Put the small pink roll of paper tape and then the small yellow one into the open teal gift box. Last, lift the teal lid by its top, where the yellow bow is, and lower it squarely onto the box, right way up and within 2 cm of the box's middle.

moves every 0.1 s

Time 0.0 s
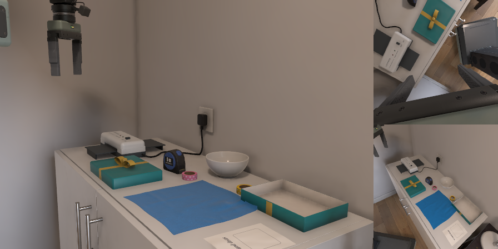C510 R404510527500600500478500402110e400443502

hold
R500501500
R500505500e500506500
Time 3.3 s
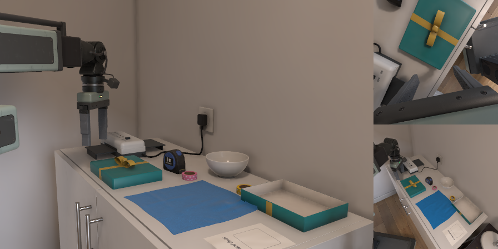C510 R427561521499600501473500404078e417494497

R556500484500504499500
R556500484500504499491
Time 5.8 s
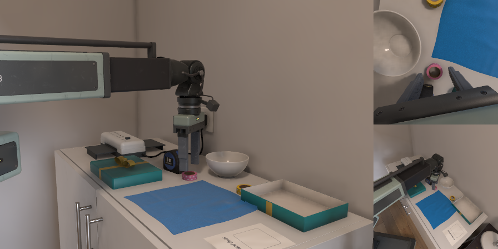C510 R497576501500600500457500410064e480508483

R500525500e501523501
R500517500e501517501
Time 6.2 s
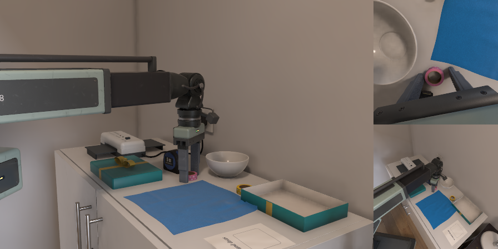C510 R497583501500600500457500410064e480516483

hold
hold
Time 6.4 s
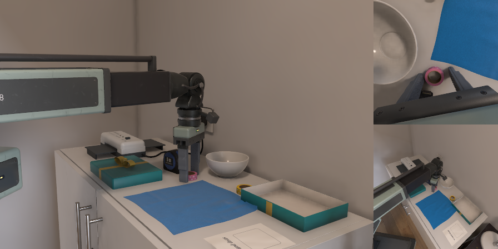C510 R497582501500600500457500410064e480515483

hold
R500500500500500501475
hold
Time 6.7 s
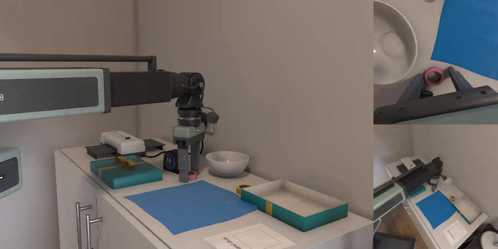C510 R497582501500600500457500410064e480515483

R500500500500500500500
hold
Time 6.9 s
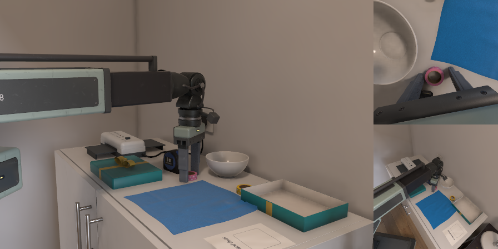C510 R497582501500600500457500410064e480515483

hold
hold
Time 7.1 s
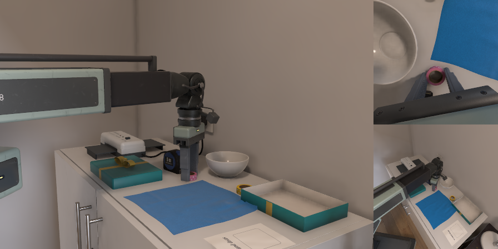C510 R497582501500600500457500410043e480515483

hold
R500500500500500500495
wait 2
R500498500
R500492500e500493501
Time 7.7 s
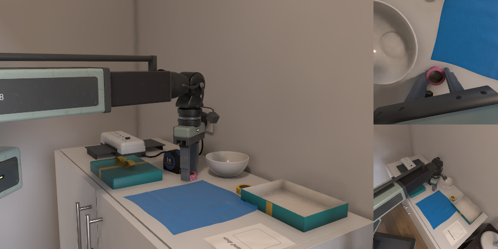C510 R497582501500600500457500410043e480515483

R500484500e500484501
R500476500e500479500
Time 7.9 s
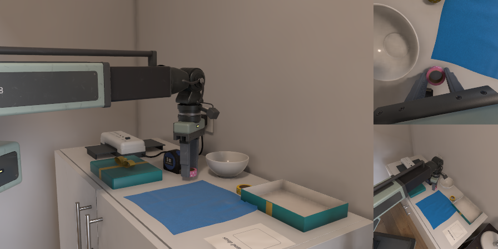C510 R497578501500600500457500410043e480512483

R500471500e500477500
R500470500e500476500
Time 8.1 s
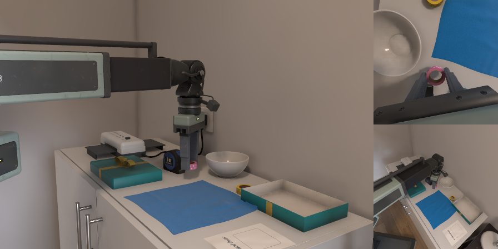C510 R497573501500600500457500410043e480507483

R500470500e500477500
R500472500e500477500
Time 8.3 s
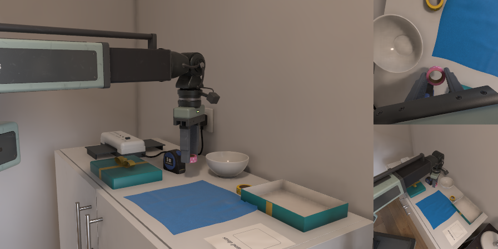C510 R497568501500600500457500410043e480502483

R500478500e500478500
R500487500e500487500
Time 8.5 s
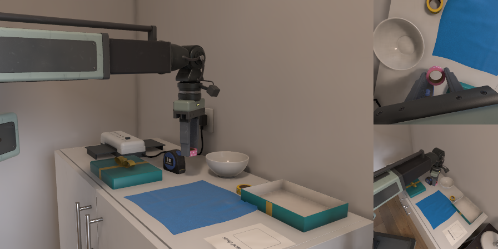C510 R497564501500600500457500410043e480497483

hold
R500501500
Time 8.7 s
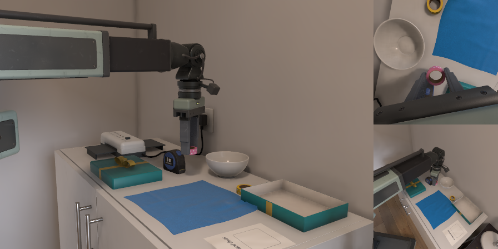C510 R497563501500600500457500410043e480496483

hold
hold
R505499495
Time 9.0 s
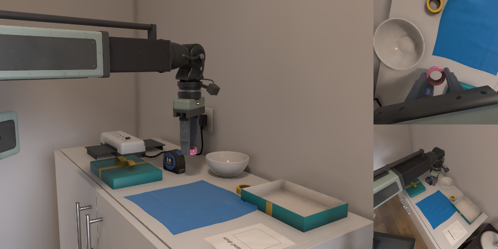C510 R497564501500600500457500410043e480497483

R512499488500501500500
R524500477500502500500
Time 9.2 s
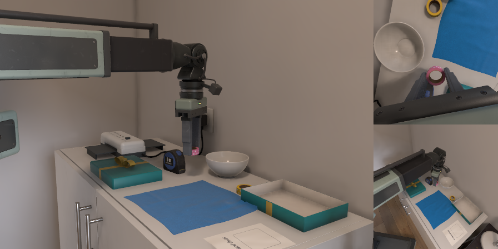C510 R499563499500600500457500410043e482496481

R533500467500502500500
R539500462500502500500
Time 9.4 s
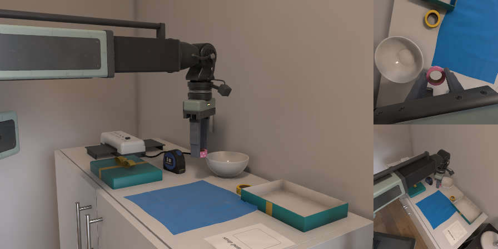C510 R506563493500600501455500410043e488496476

R540500460499502500500
R540500461499503499500
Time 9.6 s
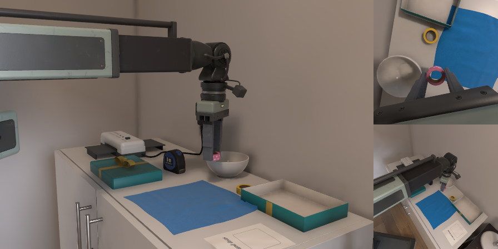C510 R514563485499600501454500411043e495496469

R540500461499503499500
R540500461
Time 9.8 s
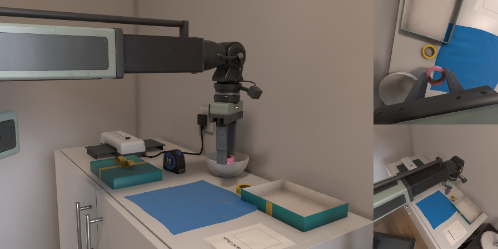C510 R523563477500600500452500412043e502496462

R540500461500502500500
R540500461500503500500
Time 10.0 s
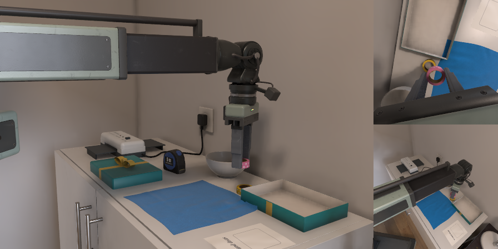C510 R531564468499600501451500413043e510496455

R540499461499503499500
R540500461499502499500
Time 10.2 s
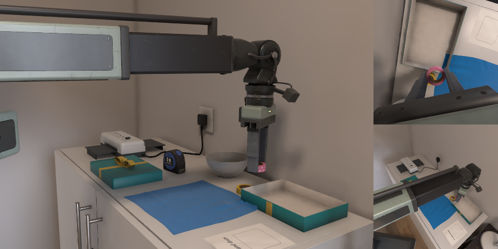C510 R540563460499600500449500414043e518496448

R539500462500502499500
R539500462500502500500
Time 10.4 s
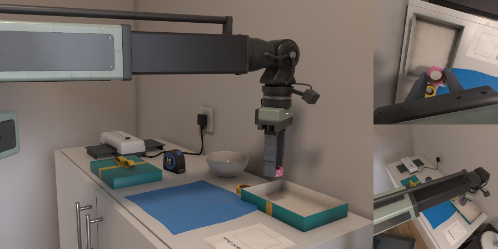C510 R548563452500600501448500415043e525496442

R538500463499502500500
R528500472499502499500
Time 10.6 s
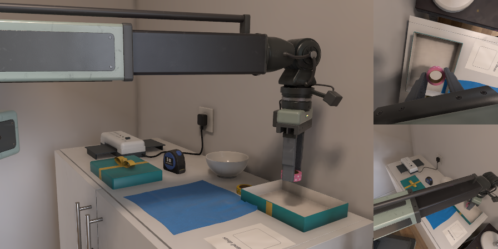C510 R556563444499600500447500415043e533496435

R517500484
R507500494
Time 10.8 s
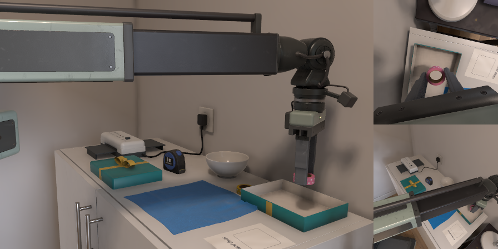C510 R560563440500600500446500416043e536496432

R502500498
hold
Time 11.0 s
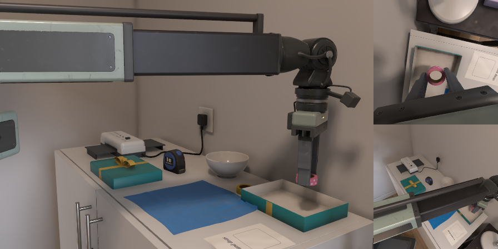C510 R561564440500600500446500416043e537497432

hold
R500500500
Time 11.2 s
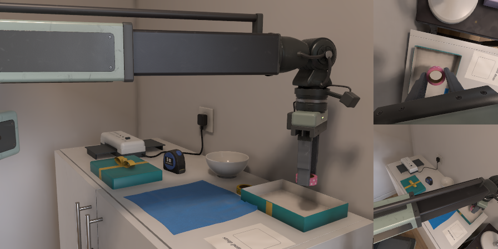C510 R560564440500600500446500416043e537496432

R500504500e501505500
R500512500e501513500
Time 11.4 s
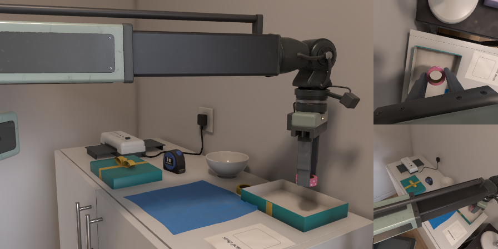C510 R560565440500600500446500416043e537497432

R500522500e501520500
R500527500e501523500
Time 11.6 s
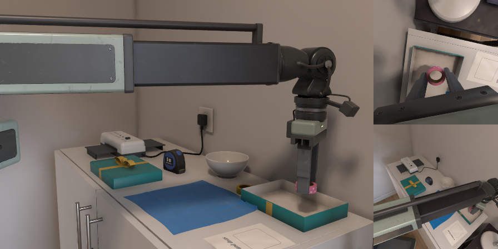C510 R560569440500600500446500416043e537501432

R500530500e501523500
R500530500e501523500
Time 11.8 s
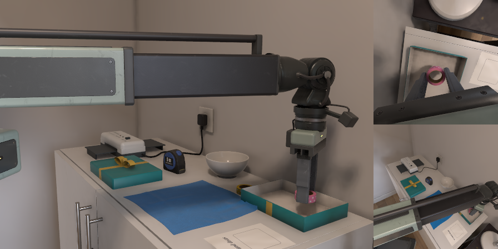C510 R560574440500600500446500416043e537506432

R500527500e501523500
R500520500e501520500
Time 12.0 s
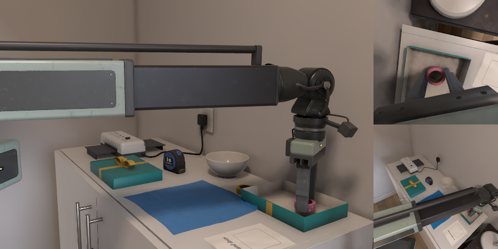C510 R560579440500600500446500416043e537511432

hold
hold
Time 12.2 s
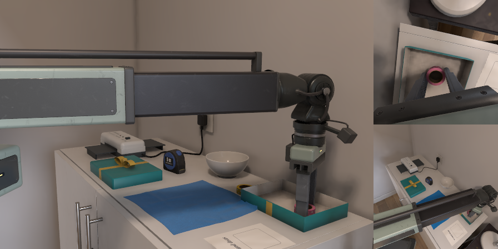C510 R561581440500600500446500416043e537514432

hold
hold
hold
